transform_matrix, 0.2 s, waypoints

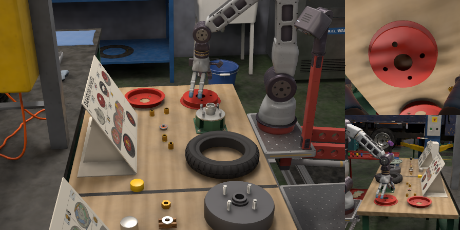R 641 -51 55, 1 0 -100, 34 94 0, 126, tips 18 -100 128, 18 102 129, -18 102 129, -18 -102 129. Base. Camera 869 1739 866, -5 -89 -46, -100 6 -1
matrix: -0.941 0.337 0.005 0.641 0.337 0.941 -0.002 -0.051 -0.006 0.000 -1.000 0.055; gripper: 0.126; thumb: 0.018 -0.100 0.128; index: 0.018 0.102 0.129; middle: -0.018 0.102 0.129; ring: -0.018 -0.102 0.129
base: 0.000 0.000 0.000

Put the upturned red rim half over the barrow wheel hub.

matrix: -0.941 0.337 0.005 0.641 0.337 0.941 -0.002 -0.051 -0.005 -0.001 -1.000 0.054; thumb: 0.018 -0.101 0.127; index: 0.018 0.103 0.129; ring: -0.018 -0.103 0.129
